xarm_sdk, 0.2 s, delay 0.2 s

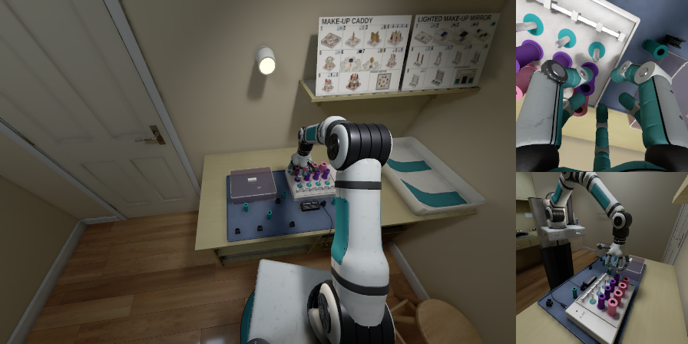R 664 78 147, 0 0 -100, 27 96 0, 49, tips 0 -32 147, 30 -10 146, 19 27 147, -19 26 147, -30 -10 147. Base. Camera 20 199 868, 64 10 -76, 16 -99 0
arm.set_servo_cartesian([663.5, 78.4, 146.8, -179.8, -0.2, 164.3])
arm.set_gripper_position(263)
arm.move_thumb(0.0, -32.3, 146.7)
arm.move_index(30.0, -9.7, 146.3)
arm.move_middle(18.8, 26.6, 146.9)
arm.move_ring(-19.1, 26.3, 146.7)
arm.move_little(-30.4, -9.9, 146.6)
base.move(0.0, 0.0, 0.0)

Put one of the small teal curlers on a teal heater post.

arm.set_servo_cartesian([609.4, 113.3, 147.7, -179.7, 0.0, 138.5])
arm.set_gripper_position(262)
arm.move_thumb(0.0, -32.3, 146.8)
arm.move_index(30.2, -9.9, 146.3)
arm.move_middle(18.5, 26.4, 147.0)
arm.move_ring(-18.8, 26.1, 146.9)
arm.move_little(-30.4, -10.0, 146.8)
